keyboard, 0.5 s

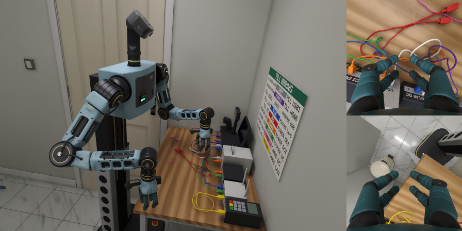R -63 701 657, 0 100 0, -37 0 93, 22, tips 18 -19 131, 19 19 131, -19 19 131, -19 -19 131. L 219 699 1102, 0 100 0, -23 0 97, 22, tips 19 19 131, 19 -19 131, -19 -19 131, -19 19 131. Base. Camera 798, 2 41 91, 100 -6 0

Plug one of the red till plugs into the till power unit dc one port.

L> a41 f4 w32 q30 z2 thumb 0 1 0 index 0 -1 0
